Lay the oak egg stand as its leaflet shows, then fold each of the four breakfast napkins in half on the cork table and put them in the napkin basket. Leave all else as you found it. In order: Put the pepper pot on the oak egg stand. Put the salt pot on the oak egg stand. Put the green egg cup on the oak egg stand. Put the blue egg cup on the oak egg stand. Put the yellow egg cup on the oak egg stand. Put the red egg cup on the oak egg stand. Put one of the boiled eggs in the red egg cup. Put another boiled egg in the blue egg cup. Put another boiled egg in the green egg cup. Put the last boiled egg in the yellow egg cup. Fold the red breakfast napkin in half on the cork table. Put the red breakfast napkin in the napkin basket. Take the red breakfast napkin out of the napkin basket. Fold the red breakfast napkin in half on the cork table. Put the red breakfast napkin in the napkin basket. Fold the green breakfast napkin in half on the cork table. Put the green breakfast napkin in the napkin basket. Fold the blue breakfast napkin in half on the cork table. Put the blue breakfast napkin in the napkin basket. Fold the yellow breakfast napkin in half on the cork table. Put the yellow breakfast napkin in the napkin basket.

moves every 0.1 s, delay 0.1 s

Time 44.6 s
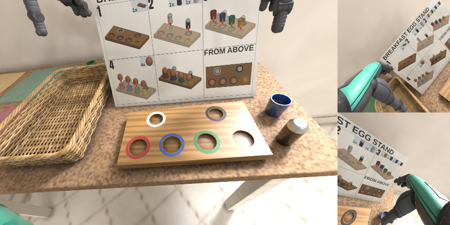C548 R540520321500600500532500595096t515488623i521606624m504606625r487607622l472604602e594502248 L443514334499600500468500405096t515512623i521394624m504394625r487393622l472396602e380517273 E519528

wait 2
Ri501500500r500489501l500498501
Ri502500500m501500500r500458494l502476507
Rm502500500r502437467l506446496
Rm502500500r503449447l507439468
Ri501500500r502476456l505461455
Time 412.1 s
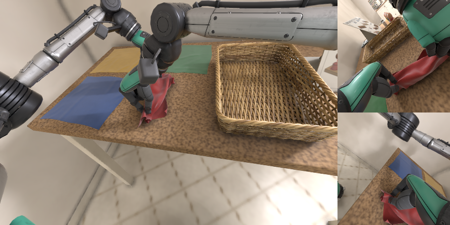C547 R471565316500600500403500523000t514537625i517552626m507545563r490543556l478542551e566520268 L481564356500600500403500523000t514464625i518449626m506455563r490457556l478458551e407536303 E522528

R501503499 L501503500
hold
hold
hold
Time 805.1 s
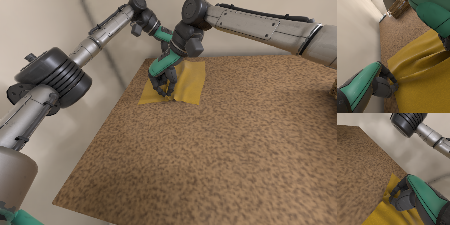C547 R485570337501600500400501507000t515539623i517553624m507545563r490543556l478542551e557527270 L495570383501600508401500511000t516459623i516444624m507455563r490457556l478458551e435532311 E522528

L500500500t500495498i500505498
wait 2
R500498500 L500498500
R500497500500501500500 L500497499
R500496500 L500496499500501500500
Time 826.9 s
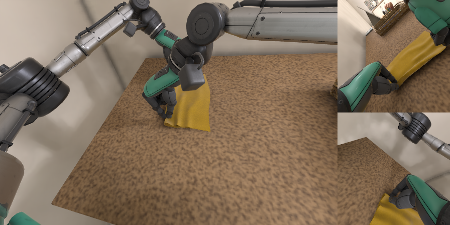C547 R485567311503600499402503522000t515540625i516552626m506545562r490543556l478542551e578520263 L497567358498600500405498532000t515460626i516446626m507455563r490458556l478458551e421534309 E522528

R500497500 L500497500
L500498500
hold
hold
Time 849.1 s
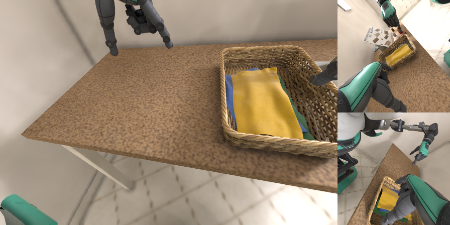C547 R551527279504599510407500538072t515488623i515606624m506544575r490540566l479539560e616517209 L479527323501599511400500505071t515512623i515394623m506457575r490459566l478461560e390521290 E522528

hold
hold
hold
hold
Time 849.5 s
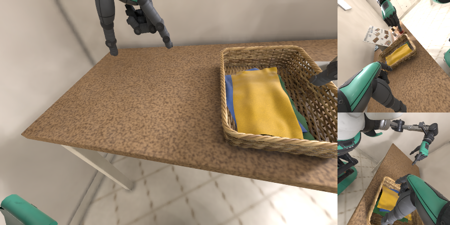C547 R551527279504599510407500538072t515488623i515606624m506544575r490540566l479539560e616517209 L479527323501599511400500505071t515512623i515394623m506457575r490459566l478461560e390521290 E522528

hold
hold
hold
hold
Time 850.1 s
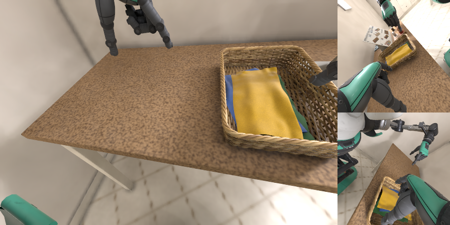C547 R551527279504599510407500537072t515488623i515606624m506544575r490540566l479539560e616517209 L479527323501599511400500505071t515512623i515394623m506457575r490459566l478461560e390521290 E522528

hold
hold
hold
hold
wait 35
done
